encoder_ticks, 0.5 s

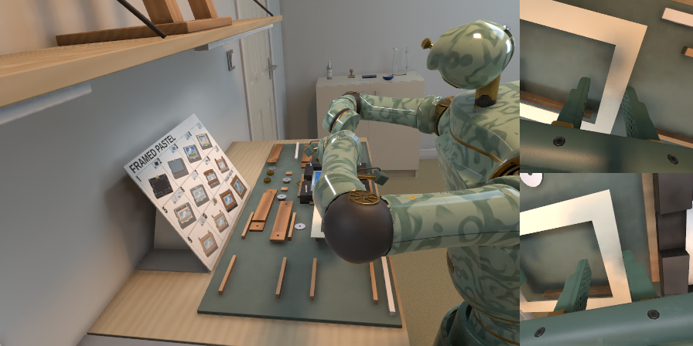R joints 106 37 -82 126 -119 104 56, 418 -86 52, 1 17 -99, 0 -99 -17, 37. L joints 114 31 -92 122 127 -96 121, 416 59 51, -1 -14 -99, -1 99 -14, 37. Torso joints 193. Base. Camera 417 807 531, 21 -89 -40, -98 -19 -10
3251,2470,1111,3482,699,3236,2690,37,3346,2399,1005,3439,3497,953,3420,37,193,0,0,2048

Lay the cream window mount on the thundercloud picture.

3296,2576,1144,3497,761,3272,2591,35,3402,2287,1021,3344,3559,953,3439,35,193,0,0,2048
